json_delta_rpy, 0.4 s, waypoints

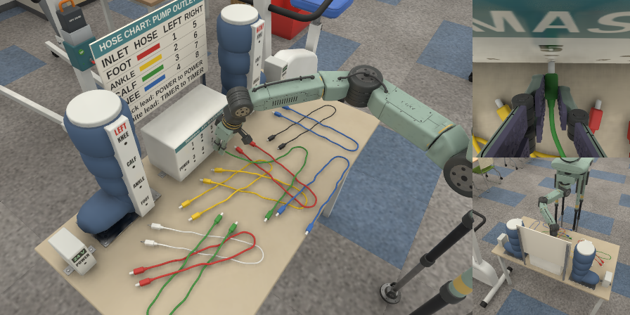R 906 140 56, 29 0 -96, 0 -100 0, 13. Base. Camera 411 758 913, 37 -54 -76, -81 -59 2

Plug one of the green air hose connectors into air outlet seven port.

{"arm": {"position": {"x": 16.3, "y": 0.8, "z": 0.3}, "rotation": {"roll": 0.0, "pitch": -0.2, "yaw": 0.0}, "grip": 0.05}, "base": {"forward": -0.2, "left": 0.2, "turn_left": 0.0}}
